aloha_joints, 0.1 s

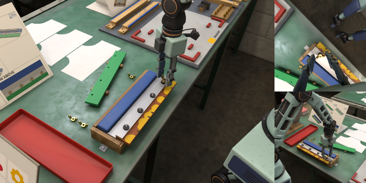R joints 8 28 11 118 -9 36 113, 451 16 914, -1 0 -100, -97 23 1, 44. Torso joints 386. Base. Camera 12 571 1520, 51 -49 -70, -65 -75 5
[0.133, 0.494, 0.199, 2.052, -0.156, 0.621, 1.973, 0.32, 0.386, 0.000, 0.000, 0.000]

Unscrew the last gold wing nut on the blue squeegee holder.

[0.034, 0.483, 0.083, 2.057, -0.062, 0.611, 2.393, 0.32, 0.385, 0.000, 0.000, 0.000]
